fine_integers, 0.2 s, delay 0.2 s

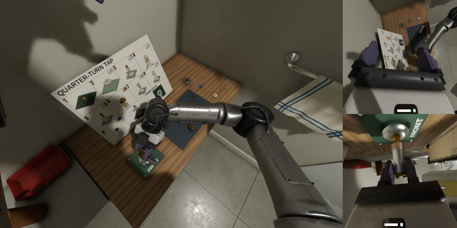R 333 94 95, -59 39 -71, -56 -83 0, 28. L 530 104 518, 48 -54 -70, -87 -42 -27, 94. Base. Head -4 62. Camera 225 -5 575, 47 -4 -88, -8 -100 0
33255,9412,9458,-25990,7949,10746,2846,53019,10376,51781,22394,-15739,11294,9400,0,0,0,-769,10745

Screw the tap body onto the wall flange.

33335,9372,8368,-25742,8294,10915,0,53014,10357,51780,22392,-15738,11294,9400,-4,7,-1,-740,10734
